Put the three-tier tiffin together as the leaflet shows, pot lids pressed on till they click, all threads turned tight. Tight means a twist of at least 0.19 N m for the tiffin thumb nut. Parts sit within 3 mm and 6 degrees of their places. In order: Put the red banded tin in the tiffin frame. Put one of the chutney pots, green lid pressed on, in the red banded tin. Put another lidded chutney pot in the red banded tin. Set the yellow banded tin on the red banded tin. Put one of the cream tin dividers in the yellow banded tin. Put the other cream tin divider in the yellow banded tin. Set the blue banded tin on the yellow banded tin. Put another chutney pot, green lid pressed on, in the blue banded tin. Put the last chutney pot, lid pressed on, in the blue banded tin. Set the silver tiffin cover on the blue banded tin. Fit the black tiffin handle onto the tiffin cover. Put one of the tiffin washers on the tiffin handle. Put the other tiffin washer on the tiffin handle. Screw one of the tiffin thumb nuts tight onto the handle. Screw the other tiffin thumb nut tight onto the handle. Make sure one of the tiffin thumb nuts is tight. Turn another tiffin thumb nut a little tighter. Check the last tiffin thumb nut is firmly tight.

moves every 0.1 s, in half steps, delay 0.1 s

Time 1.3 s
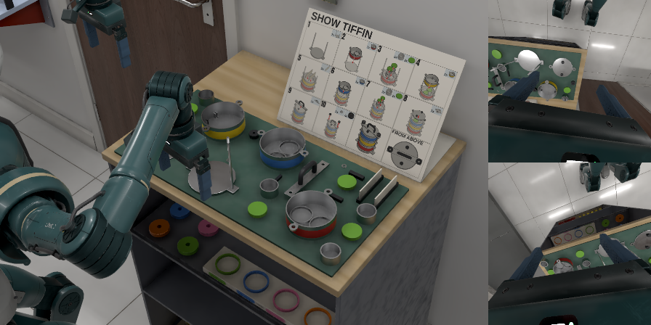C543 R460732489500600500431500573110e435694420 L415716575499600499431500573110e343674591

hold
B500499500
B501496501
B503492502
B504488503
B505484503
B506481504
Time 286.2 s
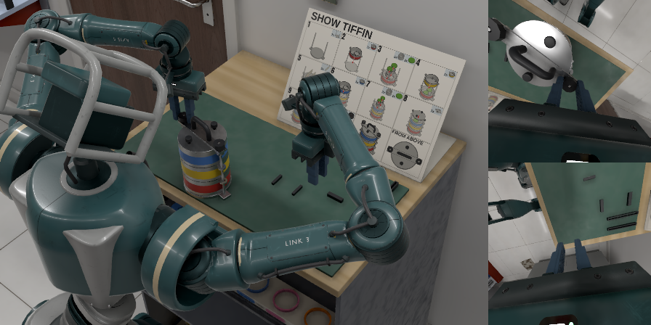C543 R524748504500600501564500577020e543710433 L453754563499600499409500542025e381705585

hold
L500504500
L500500500500504500510
L500500500500504500508
hold
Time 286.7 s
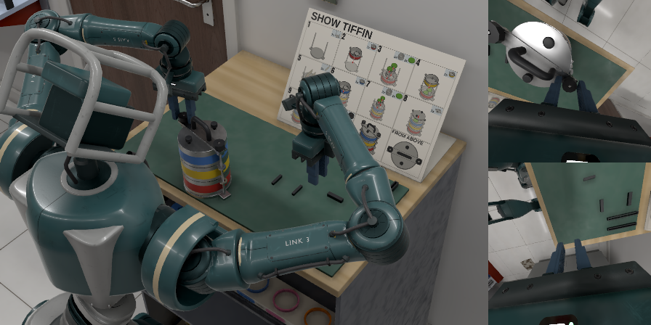C543 R524748504500600500564500577020e543710433 L453754563499600499410500544033e382705585

L500500500
hold
hold
L500484500
L500466500
L500440500
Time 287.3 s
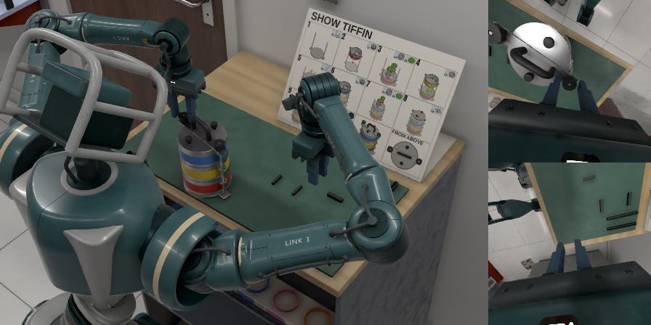C543 R524748504500600501564500577020e543710433 L453749563499600499411500545033e382704585

L494426505e496468485
L473436523e471478490
L448460544500500500527e448500500
L433484560e430518504
L424500565e423528502
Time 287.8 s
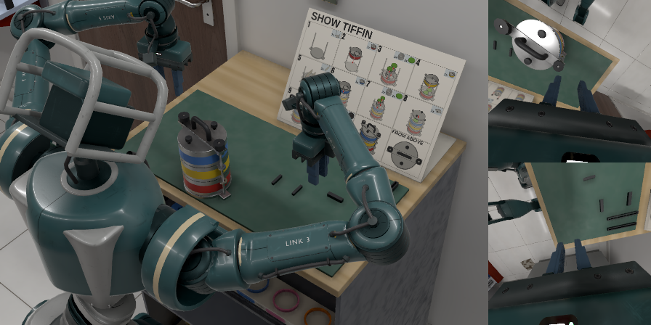C543 R524748504500600501564500577020e543710433 L443737572500600499411500545042e371701583

L421504567e423532499
L422504566e428532495
L430506559e440530494
L442506552e451524492
L459504538
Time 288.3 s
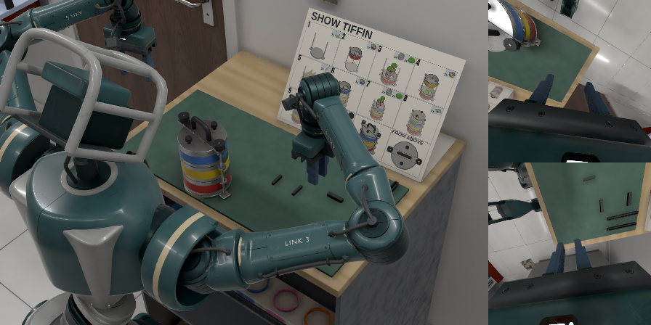C543 R524748504500600501564500577020e543710432 L423738588500600499411500545060e353710582

L474502522
L488500510
hold
hold
hold
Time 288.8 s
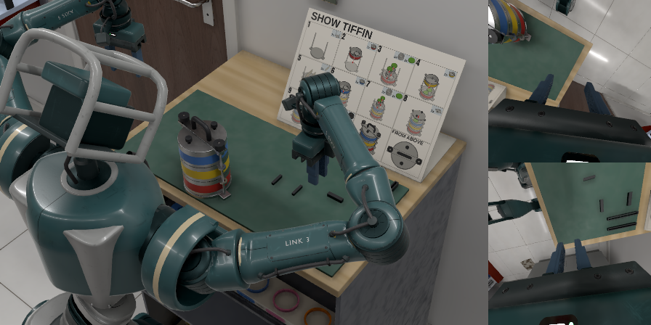C543 R524748504500600501564500577020e543710433 L419738591500600499411500545060e351711581

hold
hold
hold
hold
hold
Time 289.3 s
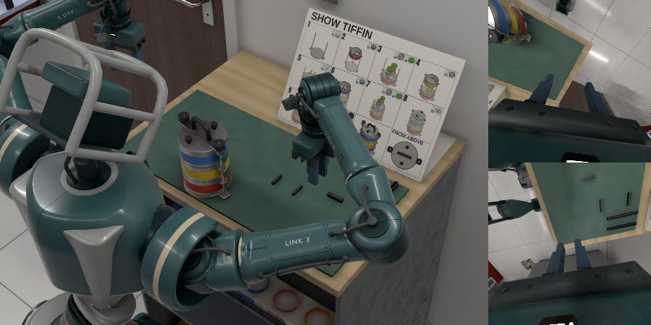C543 R524748504500600501564500577020e543710433 L419738591499600499411500545060e351711581

done
